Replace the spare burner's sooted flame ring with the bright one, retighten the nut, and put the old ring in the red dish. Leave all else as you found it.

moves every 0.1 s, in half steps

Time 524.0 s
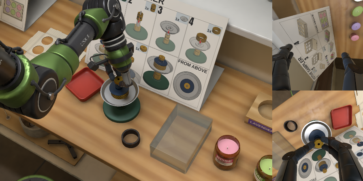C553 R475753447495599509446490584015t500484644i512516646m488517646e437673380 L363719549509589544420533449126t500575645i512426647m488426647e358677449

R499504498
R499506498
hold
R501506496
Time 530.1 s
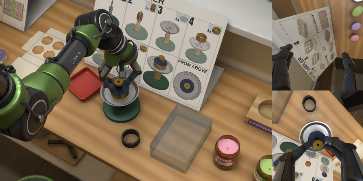C553 R475757448489599496404488474032t500475645i512525646m488524646e432676368 L363719549509589544420533449126t500575645i512426647m488426647e358677449

R499498502504380499500t500505500i500496500
R501498502504424499500t500505500i500496500m500496500
R500500500504482499500i500496500
R501500496502544499500t500501500i500496500m500496500
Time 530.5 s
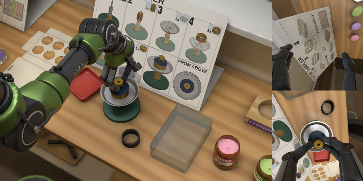C553 R475757448493599492430489430021t500481646i512519646m488520646e431677365 L363719549509589544420533449126t500575645i512426647m488426647e358677449

R500502494502592501500t500504499i500498500m500499500
R500500494500624500500t500515494i500491497m500491497
R502500494500642500500t500525488i500484493m500484493
R500500494500650500500t500525488i500483493m500484494
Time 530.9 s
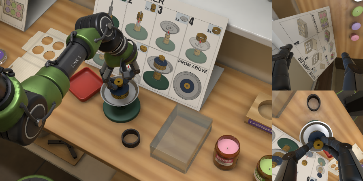C553 R476757448489599498402489482016t500483645i512516646m488516645e432676368 L364719549509589544420533449126t500575645i512426647m488426647e358677449

R498498493498654499500t500523489
R495498494498654499500
R495498494498654499500
R495498496498654499500t500521490
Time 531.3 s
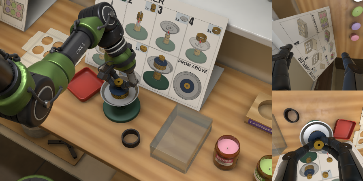C553 R475757447492599508424489564015t500484644i512516646m488516645e436674377 L363719549509589544420533449126t500575645i512426647m488426647e358677449

R495498496498654501500
R494498498498654501500
R494498498499654504500
R494498500499654504500
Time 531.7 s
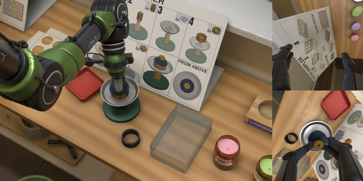C553 R475757447501599511501489599015t500484644i512516645m488516645e440671384 L363719549509589544420533449126t500575645i512426647m488426647e358677449

R496498501501654504500
R495498503499654502500
R497498503501654502500
R497498503501654502500
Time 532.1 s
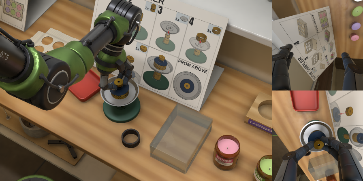C553 R474757447510599506577489562015t500484644i512516645m488516645e443671383 L363719549509589544420533449126t500575645i512426647m488426647e358677449

R499498504503656503500
R499498504503656503500
R501498504504656501500
R501498502504656501500
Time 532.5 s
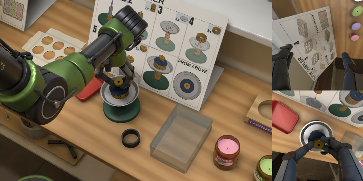C553 R474757448511599497597488479015t500484644i512516645m488516645e441674376 L363719549509589544420533449126t500575645i512426647m488426647e358677449

R503498503504656501500
R504498501504654501500
R504498499504654501500
R504498499502646499500t500520491i500485494m500486495
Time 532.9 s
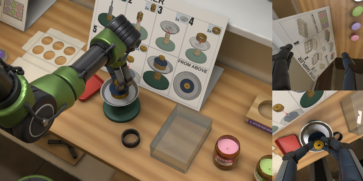C553 R475757448504599489545488412015t500484644i512516646m488516645e436676368 L363719549509589544420533449126t500575645i512426647m488426647e358677449

R502498499502640499500
R502498499503610497500
R501498498505568497500
hold
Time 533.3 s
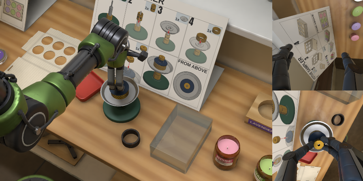C553 R475757448497599489480489403015t500484644i512516646m488516645e432677364 L363719549509589544420533449126t500575645i512426647m488426647e358677449

hold
Rt500519492m500487495
hold
Rt500515494i500489496m500490496
Rt500505498i500496499m500496499
R499498498500490500500t500499500i500501500m500501500
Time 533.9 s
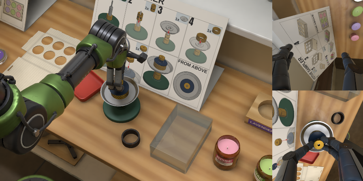C553 R475757448498599490477490403016t500483644i512517646m488516645e432677364 L363719549509589544420533449126t500575645i512426647m488426647e358677449

R499498498500456500500t500498500i500502500m500502500
R497498497500416500500t500497500i500503500m500503500
R497498497500382500500t500497500i500504500m500504500
R496498499500362500500t500494500i500506500m500507500
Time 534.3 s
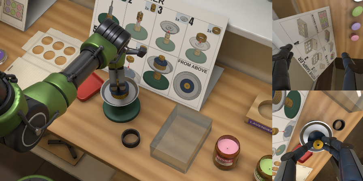C553 R475757448502599489514489402023t500479645i512520646m488520646e433677365 L363719549509589544420533449126t500575645i512426647m488426647e358677449

R496498499502350501500t500493501m500506501
R496498499501346502500
R497498497501344502500t500498501i500502501
R497498495499344502500
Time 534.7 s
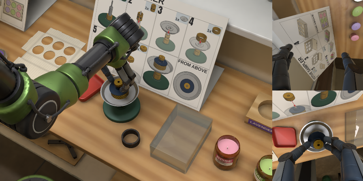C553 R474757448510599494584489447035t500473646i512525646m488525646e438675372 L363719549509589544420533449126t500575645i512426647m488426647e358677449

R497498495499344502500
R500496494498344501500
R500496494498346501500
R502498492498346499500
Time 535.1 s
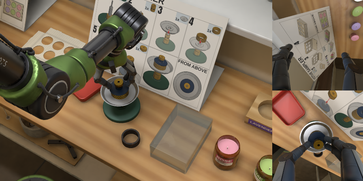C553 R474757447510599504594489532035t500473646i512526647m488525646e443672381 L363719549509589544420533449126t500575645i512426647m488426647e358677449

R502498492498346499500
R504498495498344499500
R502498494498344499500
R503498497498344499500
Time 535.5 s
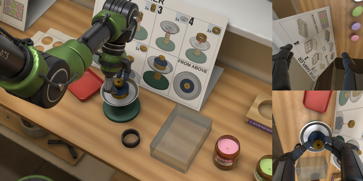C553 R475757447503599511534489593035t500473646i512526647m488525646e442671385 L363719549509589544420533449126t500575645i512426647m488426647e358677449

R503498497499346498500
R503498497499346498500
R503498497499344498500
R504498499501344498500
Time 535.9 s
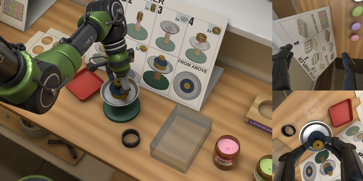C553 R475757447494599509449489585035t500473646i512526647m488525646e438673381 L363719549509589544420533449126t500575645i512426647m488426647e358677449

R502498499501344498500
R502498501501344498500
R500498500501344498500
R501498502502344499500t500502499i500498499m500499500
